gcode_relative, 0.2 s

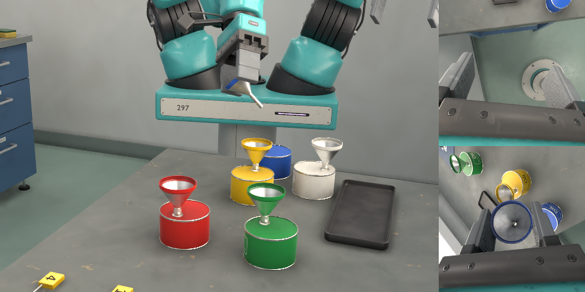R 653 24 173, 62 5 -78, -67 -48 -57, 48. L 506 309 278, 44 -21 -88, -47 -88 -3, 94. Camera 1622 102 382, -94 -11 -32, -12 99 3

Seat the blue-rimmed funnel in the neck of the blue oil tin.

T1 G91 G1 X-22.3 Y11.6 Z0.1 A-10.5 B-2.7 C10.8 S38.5
